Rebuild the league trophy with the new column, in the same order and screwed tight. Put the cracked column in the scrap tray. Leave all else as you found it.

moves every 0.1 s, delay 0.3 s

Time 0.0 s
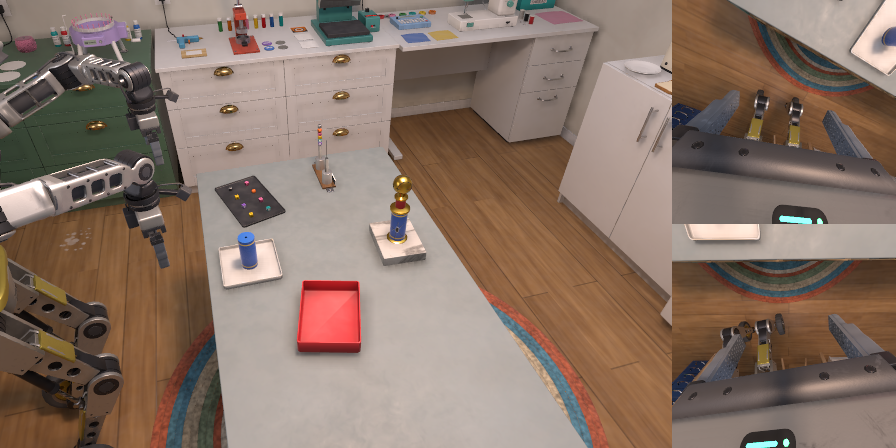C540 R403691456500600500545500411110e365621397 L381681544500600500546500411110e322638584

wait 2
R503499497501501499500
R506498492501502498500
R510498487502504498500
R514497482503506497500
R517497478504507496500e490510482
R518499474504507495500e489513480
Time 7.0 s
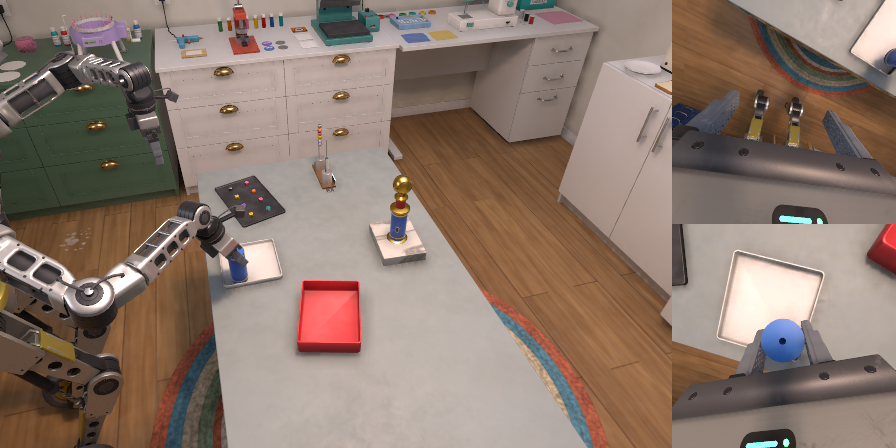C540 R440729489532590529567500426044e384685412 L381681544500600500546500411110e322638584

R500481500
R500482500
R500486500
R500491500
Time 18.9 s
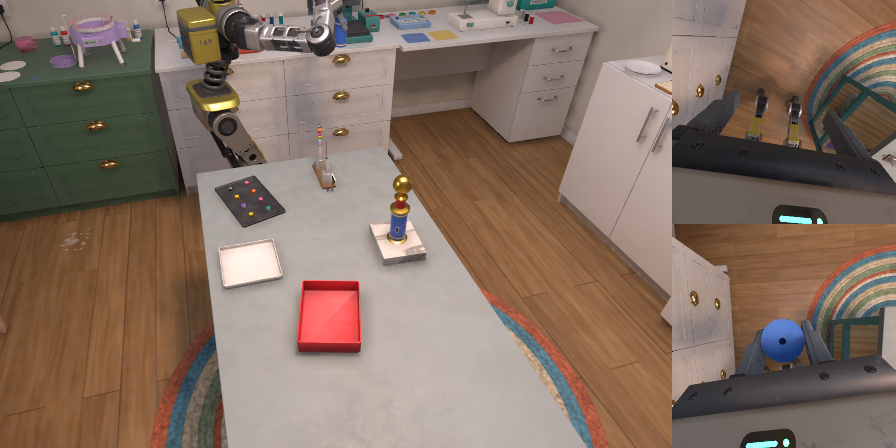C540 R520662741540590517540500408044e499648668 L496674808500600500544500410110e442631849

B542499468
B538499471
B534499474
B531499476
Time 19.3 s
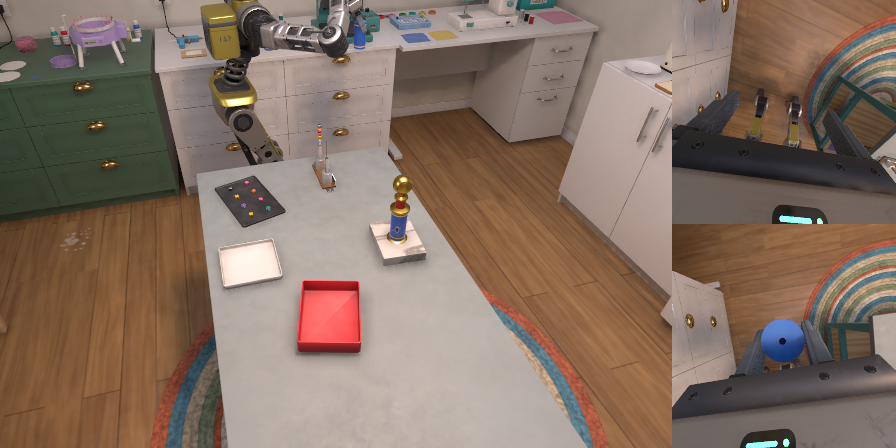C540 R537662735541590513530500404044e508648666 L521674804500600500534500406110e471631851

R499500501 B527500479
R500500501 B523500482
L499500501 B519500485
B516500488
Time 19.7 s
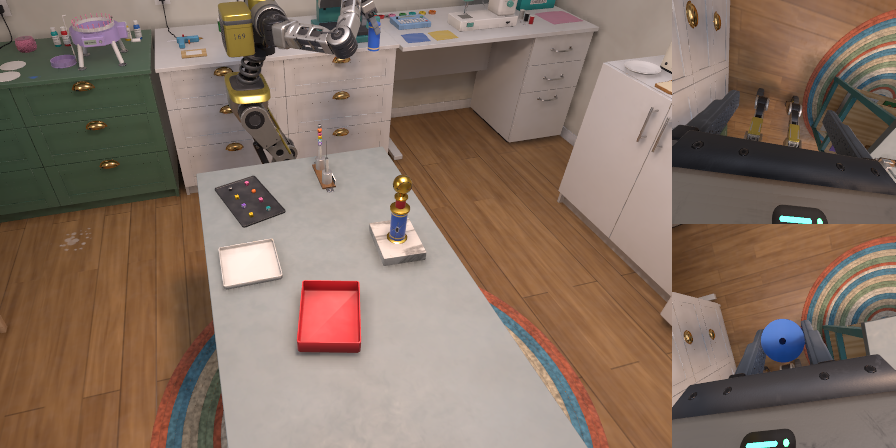C540 R549662730542590510522500402044e514648663 L538674800500600500526500404110e490631851

B512500492
B508500495
hold
B502500498
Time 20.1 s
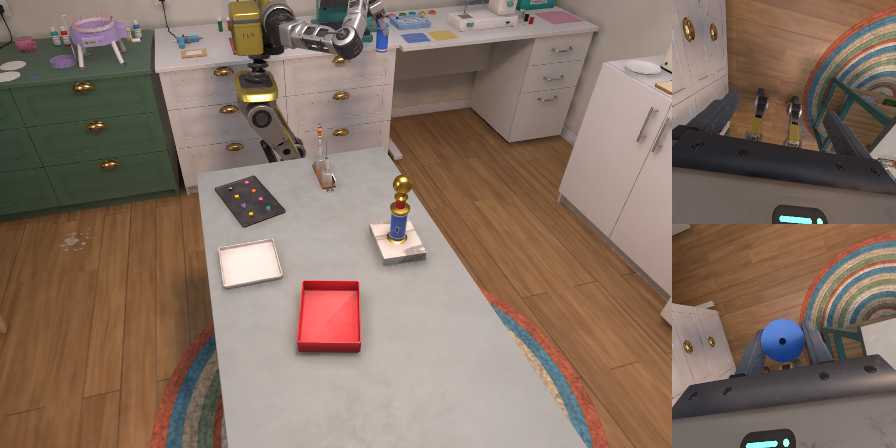C540 R555662728543590508518500402044e517648662 L547674798500600500523500403110e499631851

B504500497
B508500494
B512500492
B516500489
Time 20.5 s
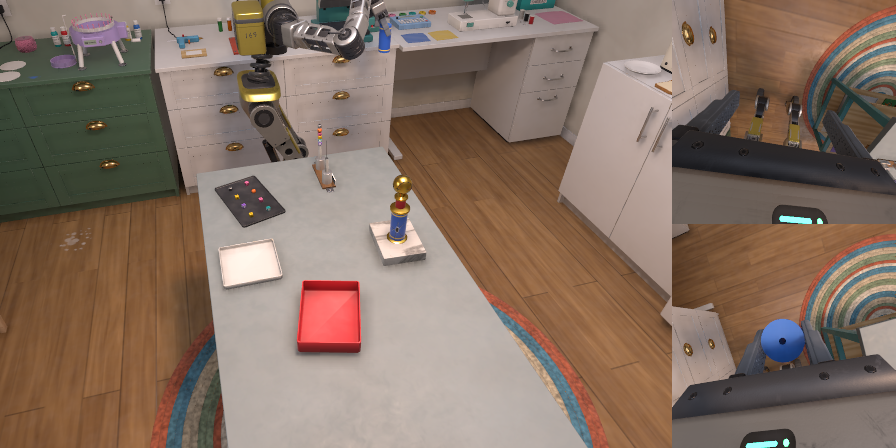C540 R557662727543590508517500401044e518648662 L549674797500600500522500402110e502631851

B520500486
B523499484
B526499482
B530499479
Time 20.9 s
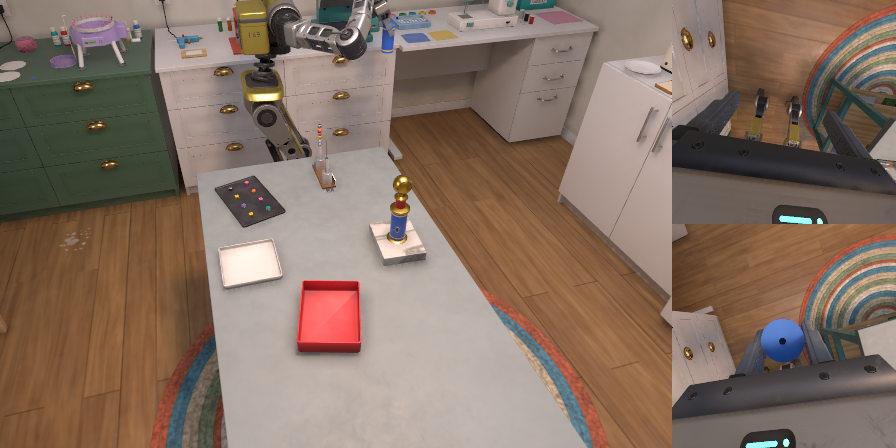C540 R561662725543590506514500401044e522648661 L556674795500600500519500402110e512631850

B533500476
L501500500 B537499474
B540499472
B543499470
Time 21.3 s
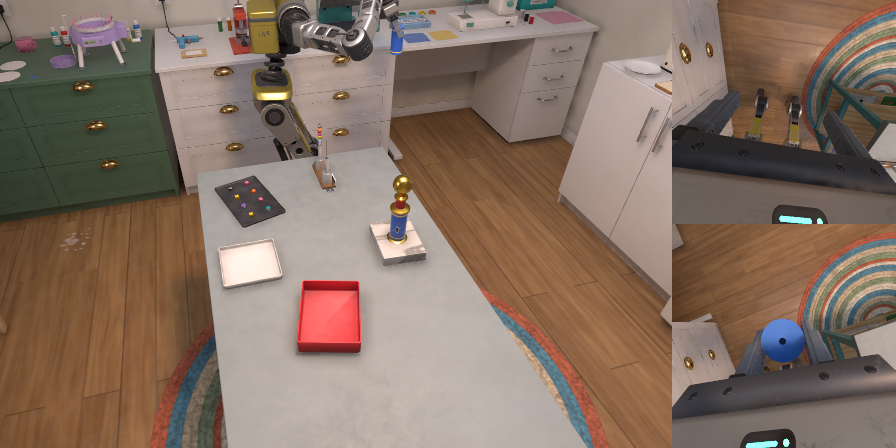C540 R571662720543590504509500400044e528648658 L569674790500600500513500401110e530631847

B546499468
R500500500 B549498466
B552498464
B554498462
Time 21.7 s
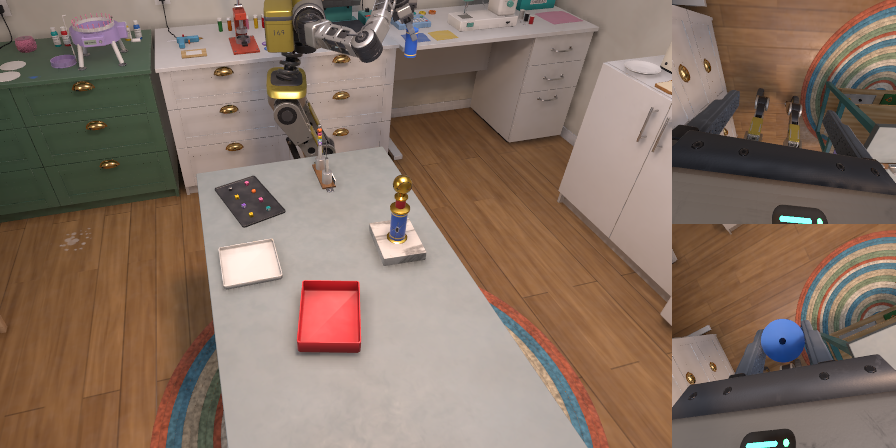C540 R582662713544590501501500400044e534648655 L586674783500600500506500400110e548631844

B557498460
B559498458
B562498457
R500500499 B564497456
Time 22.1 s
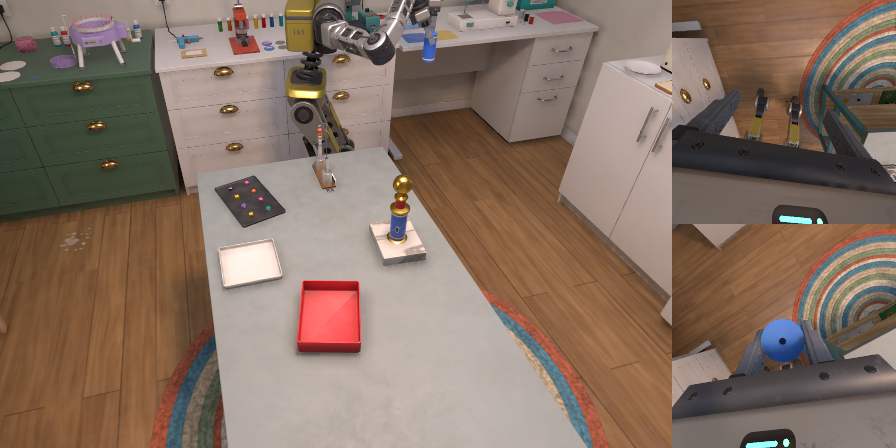C540 R598662701543590496490500400044e543648648 L610674771500600500495500400110e578631835

L500500499 B566497454
B567497452
B569497451
B571497451
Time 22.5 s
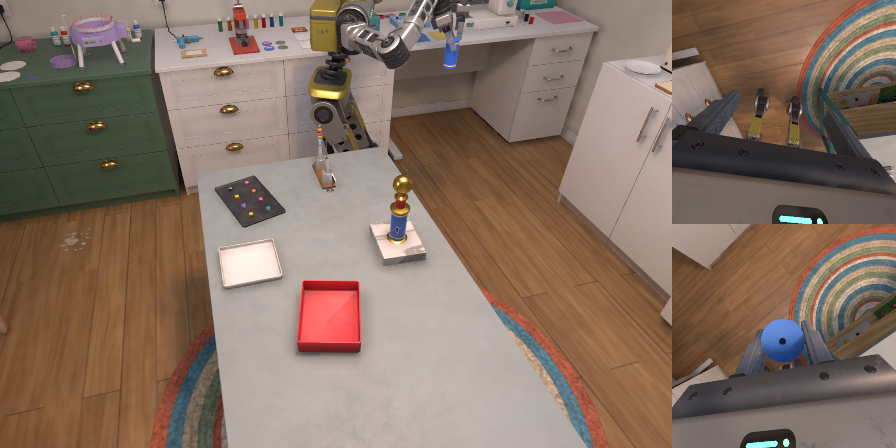C540 R617662683542590489476500403044e557648637 L639674750500600500480500402110e622631815

B572497450
B573496449
B574496448
B575496447
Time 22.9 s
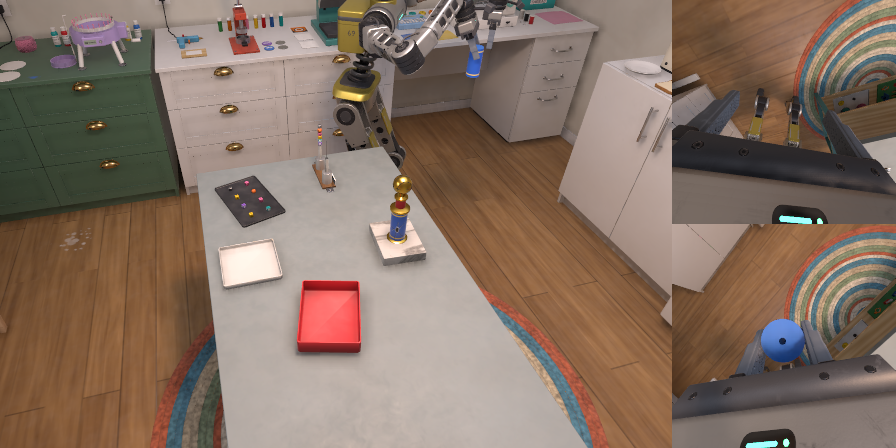C540 R633662661540590483462500408044e567648625 L665674725500600500466500406110e658631791

B576497446
B576497446
B576496447
B577496447
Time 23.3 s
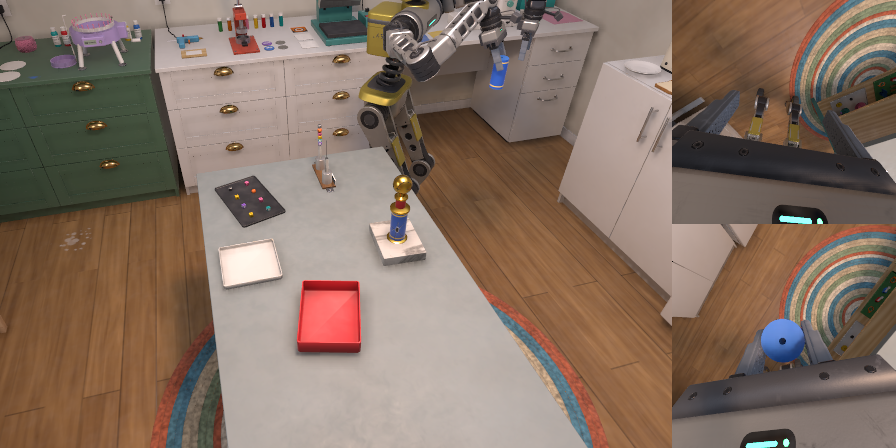C540 R645662639538590478449500414044e574648615 L685674698500600500453500412110e684631769

B577496446
B576496446
B575496447
B575497448
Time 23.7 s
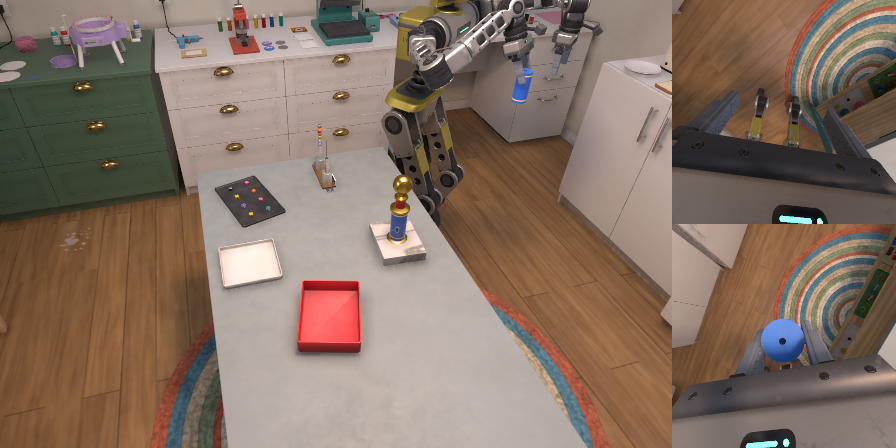C540 R656662612533590472436500423044e581648599 L705674663500600500440500420110e715631733

B574497448
B573497449
B572497449
B571497450
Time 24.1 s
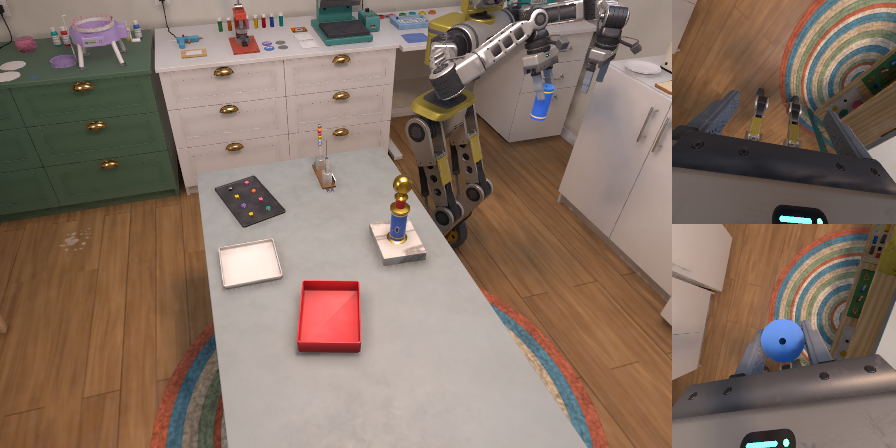C540 R661662583529590467424500434044e586648583 L718674626500600500428500431110e739631694

B570497451
B568497453
B566497454
B563497455
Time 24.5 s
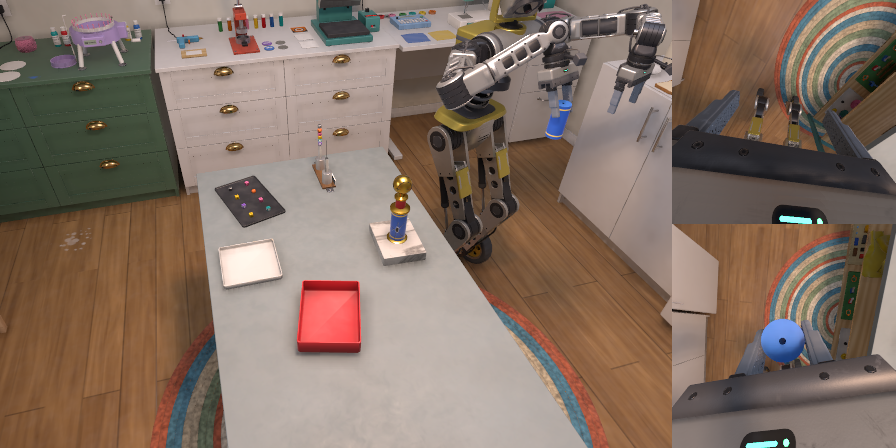C540 R663662556523590463415500447044e588648567 L725674589500600500418500443110e756631653

B561497457
B559498459
B557498460
B555498462
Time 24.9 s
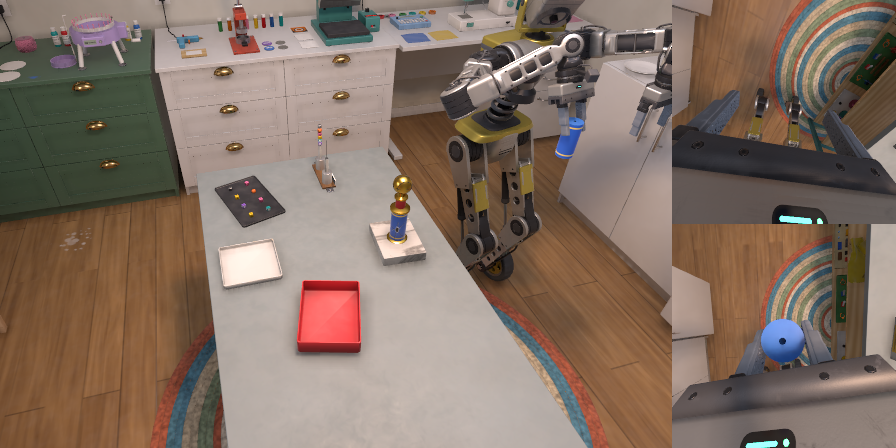C540 R659662528517590460408500461044e587648549 L726674551500600500410500457110e768631604

B552498464
B549499466
B546499467
B543499470
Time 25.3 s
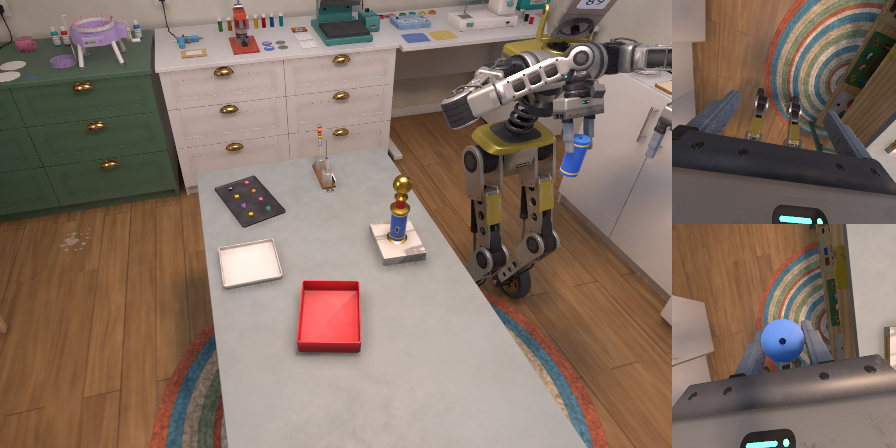C540 R655662509513590458404500471044e585648539 L723674525500600500406500466110e770631579

R500500500 B540499472
B537499474
L501500501 B533499477
B529499479
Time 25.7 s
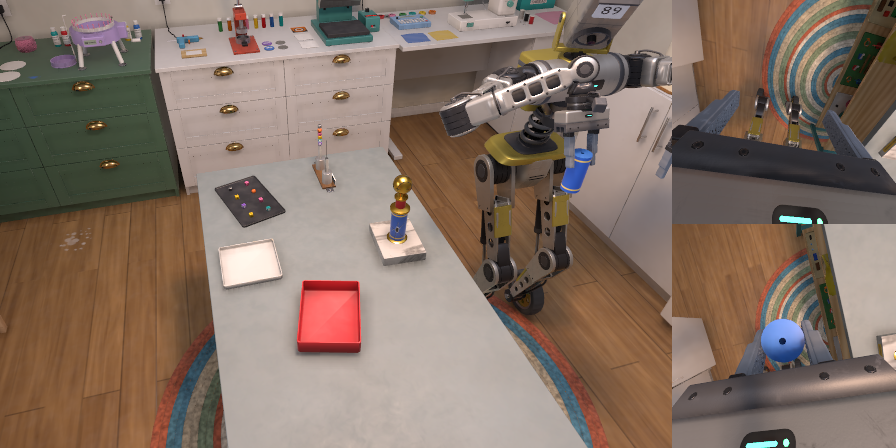C540 R648662492509590457402500480044e582648529 L719674501500600500403500476110e770631550

B526500482
B523500484
R501500500 B520500486
B516500489
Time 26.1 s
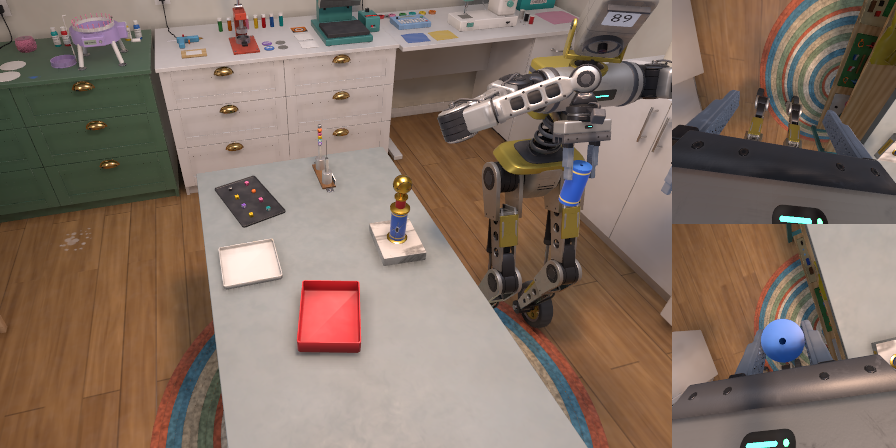C540 R642662479505590457401500488044e579648521 L713674483500600500401500484110e769631526

B512500492
B508500494
B504500497
hold
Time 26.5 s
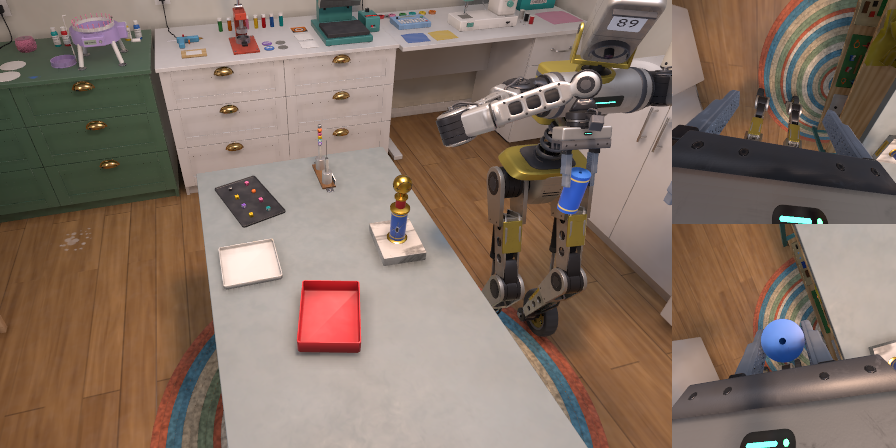C540 R639662473504590457400500492044e578648518 L710674475500600500401500487110e767631517

hold
hold
B501500497
B503500490
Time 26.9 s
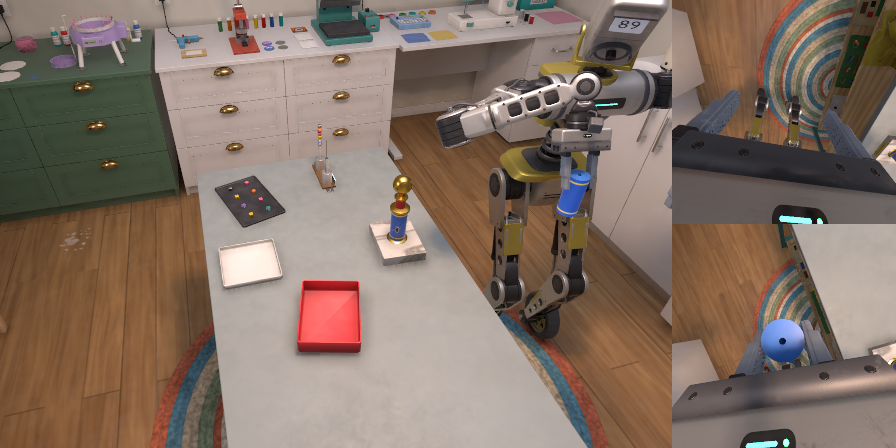C540 R639662472503590457400500493044e578648517 L709674472500600500401500488110e767631514

B506500482
B508500475
B509500469
R499500500 L499500500 B511499462
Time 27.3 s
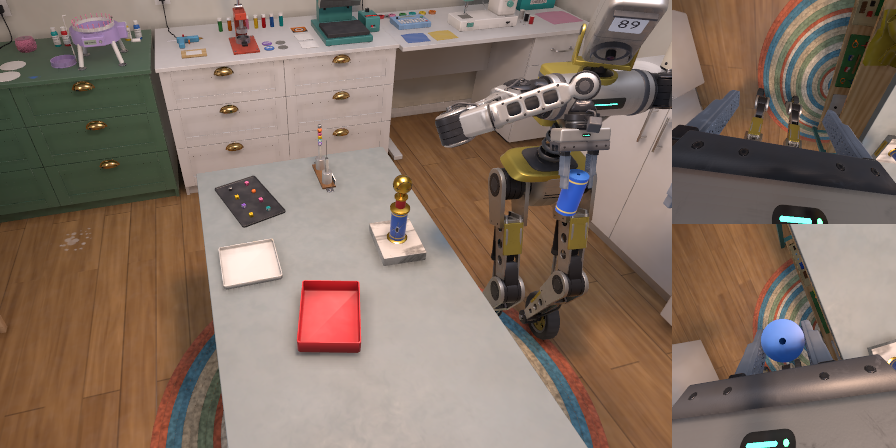C540 R637662472502590457400500495044e576648519 L707674471500600500400500490110e765631511

B513499455
B515499448
B517500443
R500500501 B519499438
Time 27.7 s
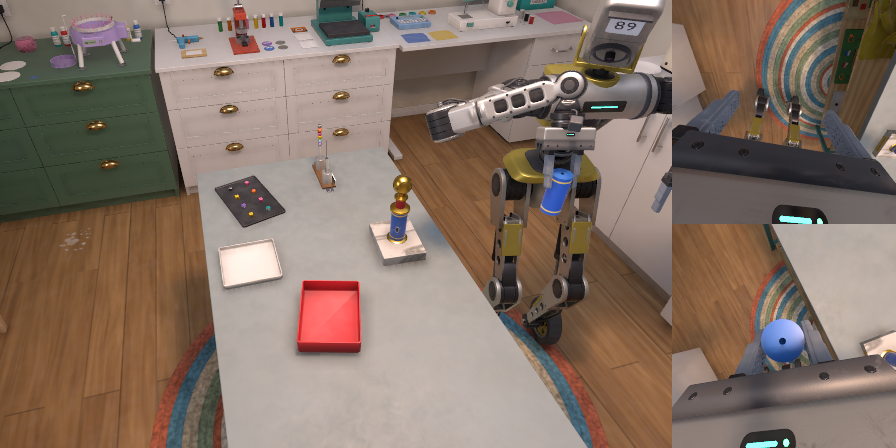C540 R625662474498590456400500505044e569648527 L696674466500600500400500500110e756631498

B520499433
L499500500 B521498428
L499500500 B521498425
B522498422
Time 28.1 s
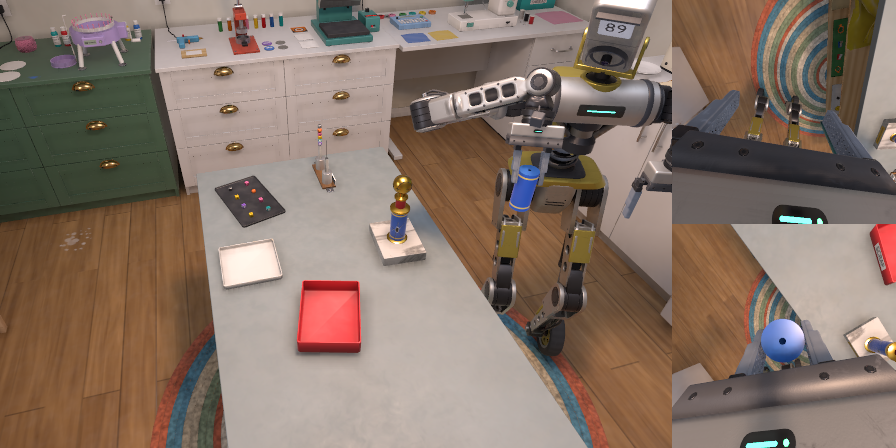C540 R609662477491590457402500520044e562648537 L677674459500600500401500515110e744631483

B523499419
B524499417
B525498417
B525498416
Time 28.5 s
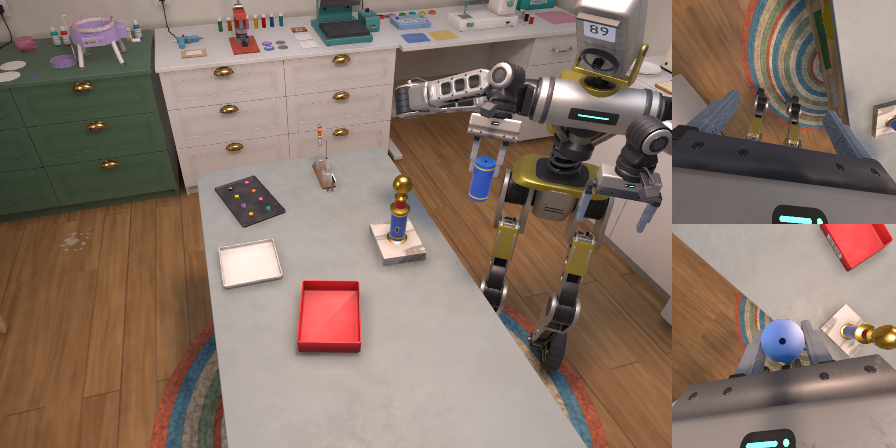C540 R584662490481590461410500544044e553648563 L645674455500600500408500540110e712631459

R499500501 L499500501 B525498416
B524498417
B524498419
B523498421
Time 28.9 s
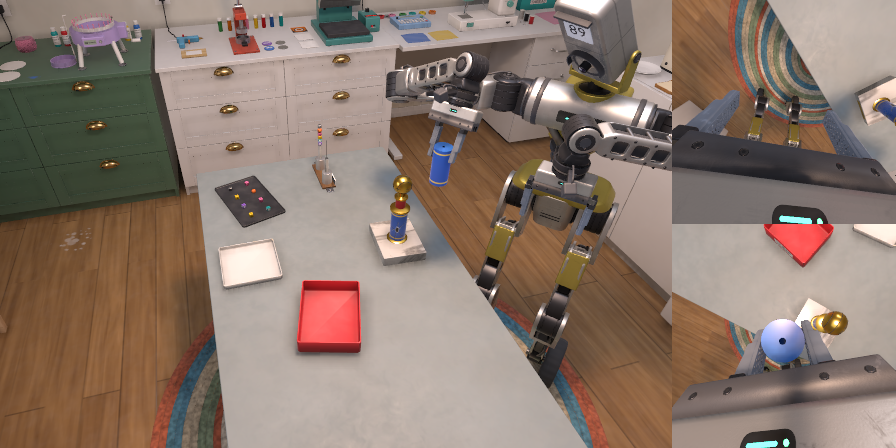C540 R563662508472590467424500565044e551648586 L613674458500600500421500562110e679631446

B522499423
B521499427
B520499431
R500500499 B519499436
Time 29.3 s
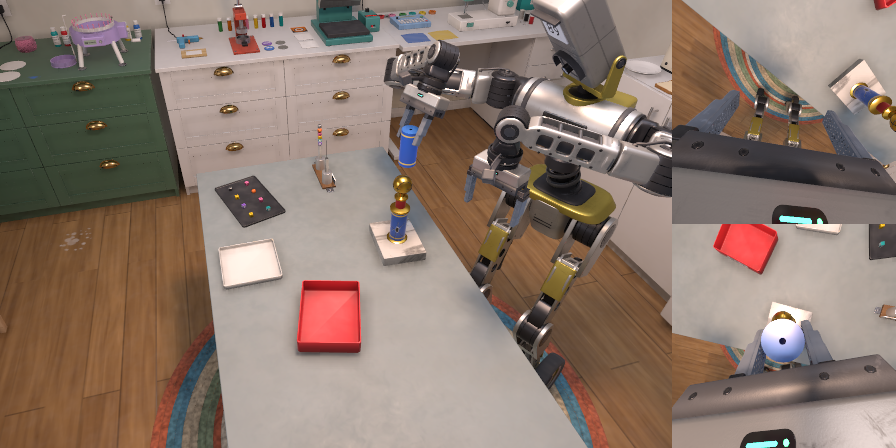C540 R549662527465590474440500580044e554648603 L587674468500600500436500577110e653631442

B517499441
L501500499 B516499446
B514499452
B512499459
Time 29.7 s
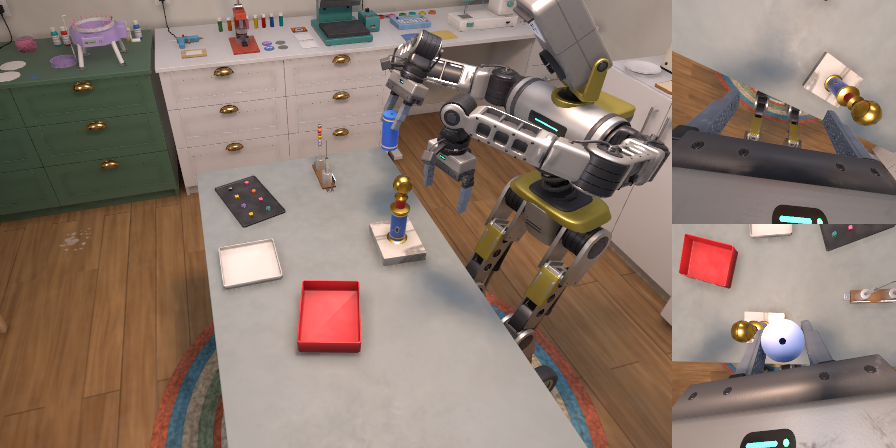C540 R539662548461590482458500591044e560648621 L564674482500600500454500589110e624631443

B510500466
B508500472
R500499499 B506500479
B504500487
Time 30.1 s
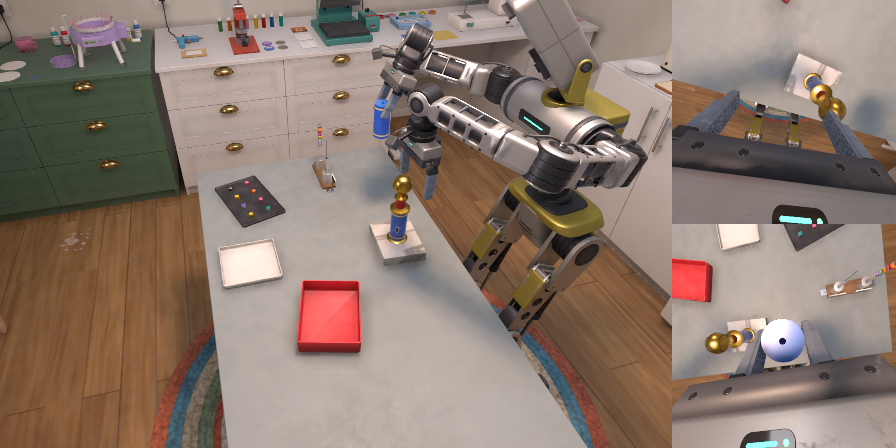C540 R535662566458590488473500596044e568648635 L550674496500600500469500595110e600631448

R500500499 L501500499
hold
hold
hold
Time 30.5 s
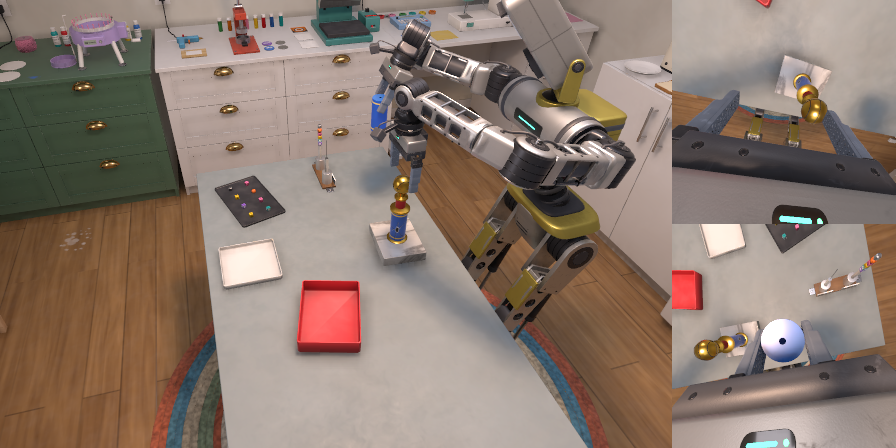C540 R534662571458590491478500598044e570648638 L545674502500600500474500597110e595631450

hold
R498502504 L501500503500504500470
R496504510e508498509 L501500508500510500500
R492507518e515498518 L502502516500519500500
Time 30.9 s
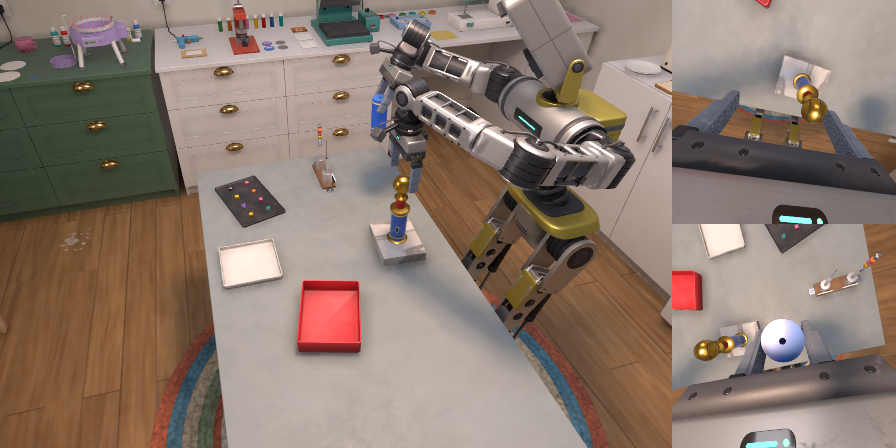C540 R535662571458590491478500598044e570648638 L546674501500600500474500597110e595631450

R489509526 L503504521500526500500
R486512533 L504507525500533500500
R484514537 L504510527500536500500
R485514535 L504513525500534500500
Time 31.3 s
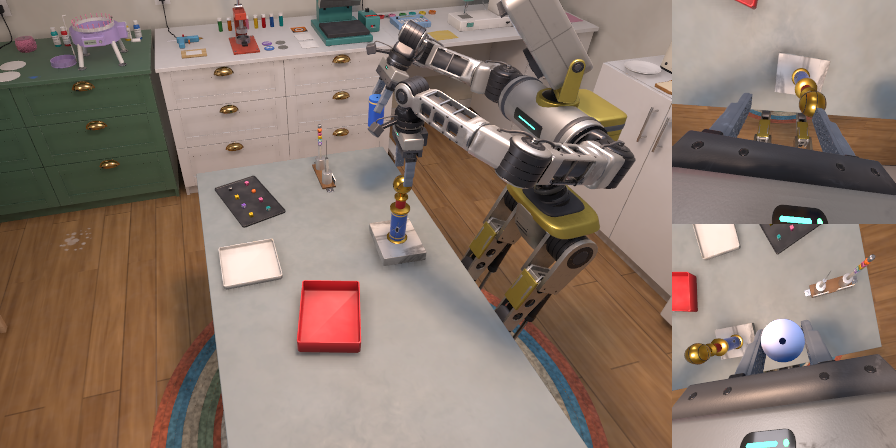C540 R532664577458590491478500598044e574648642 L546675506500600500494500600080e594631452

R488511529 L504513521500530500500
R491508520 L503510515500523500500
R494505513 L502506509500514500500
L501503504500507500500
